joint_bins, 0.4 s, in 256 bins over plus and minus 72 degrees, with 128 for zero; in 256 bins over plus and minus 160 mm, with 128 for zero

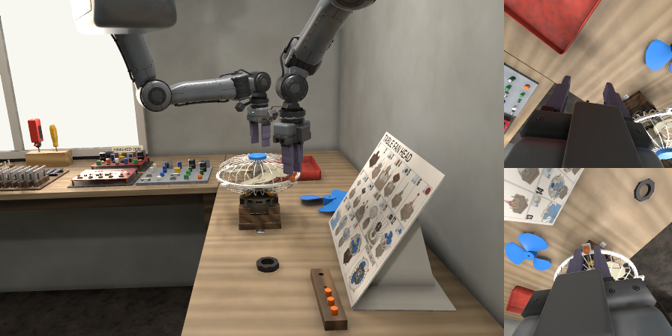R joints 75 37 -115 109 -61 -23 -125, 350 -179 186, 0 0 -100, -97 -24 0, 23. L joints 10 0 -7 88 7 -98 0, 490 211 178, 0 0 -100, 0 -100 0, 64. Torso joints 595. Base. Camera -263 -1033 473, 48 84 -26, 86 -51 -4

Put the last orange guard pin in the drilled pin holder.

127 126 128 125 129 128 126 62 128 128 128 128 128 128 128 174 128 128 128 128
